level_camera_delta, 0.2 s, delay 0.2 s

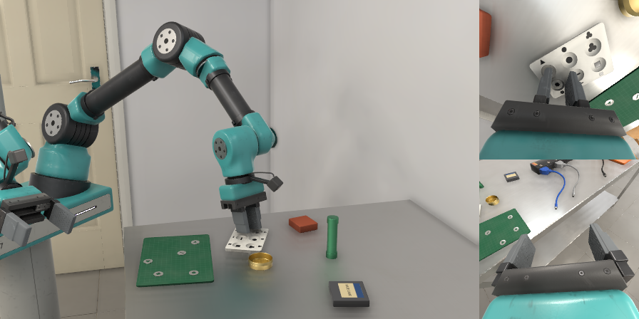R -352 385 892, 80 35 -49, -45 -18 -87, 94. L 12 501 1155, 16 97 -20, -77 0 -63, 25. Camera 1375, 0 28 96, 100 2 0

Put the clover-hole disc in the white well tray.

R500500500 L500498500500500500499
